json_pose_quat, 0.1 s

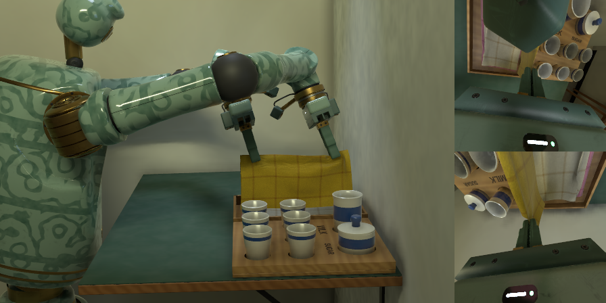R 664 -217 159, 24 -36 -90, 28 91 -29, 2. L 496 -167 157, 17 -34 -92, -29 -91 29, 2. Base. Camera 56 -1489 467, 27 94 -21, 96 -28 -4
{"right": {"position": [0.664, -0.217, 0.159], "rotation": [0.144, 0.119, 0.968, -0.169], "gripper": 0.002}, "left": {"position": [0.496, -0.167, 0.157], "rotation": [0.162, 0.972, -0.129, 0.108], "gripper": 0.002}, "base": [0.000, 0.000, 0.000]}

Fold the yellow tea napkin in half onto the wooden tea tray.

{"right": {"position": [0.664, -0.226, 0.151], "rotation": [0.143, 0.119, 0.967, -0.173]}, "left": {"position": [0.497, -0.176, 0.150], "rotation": [0.172, 0.971, -0.128, 0.109], "gripper": 0.001}, "base": [0.000, 0.000, -0.001]}
